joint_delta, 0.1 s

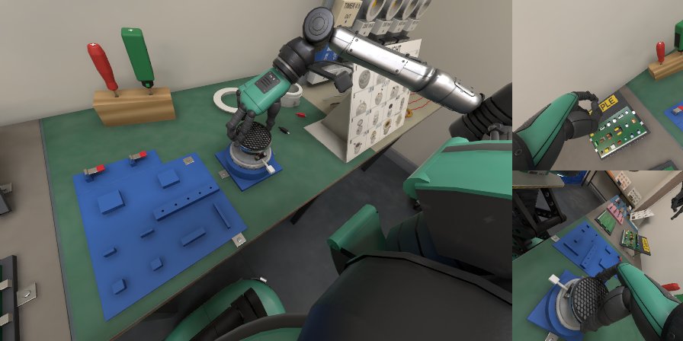R joints 103 89 -83 118 123 -73 -67, 421 -276 895, 11 -1 -99, -1 100 -1, 83, tips 15 -5 125, 23 95 127, 6 92 125, -10 43 56, -22 41 51. L joints 124 62 -73 103 83 -93 40, 540 265 1102, 0 0 -100, -100 0 0, 0, tips 33 -78 95, 28 -109 121, 5 -40 64, -10 -38 59, -22 -37 55. Torso joints 152. Base. Head -37 41. Camera 172 -51 1182, 42 -45 -79, -58 -80 15

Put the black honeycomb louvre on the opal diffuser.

R500500500499501499500485t500509502i500501499m500493500r500500500l501499500 Lt500500500i500500500m500500500r500501500l501500500 B500500500 E500500
